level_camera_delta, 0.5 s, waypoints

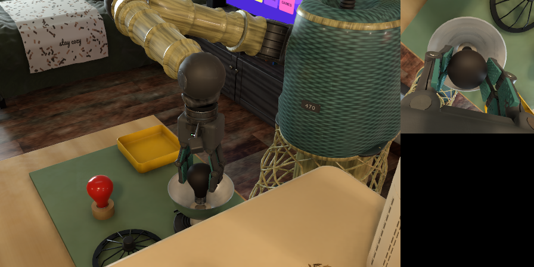R 7 571 722, 0 100 0, -91 0 41, 56. Camera 731, 1 54 84, 100 -1 0

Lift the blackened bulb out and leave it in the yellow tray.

R489444523506552506497
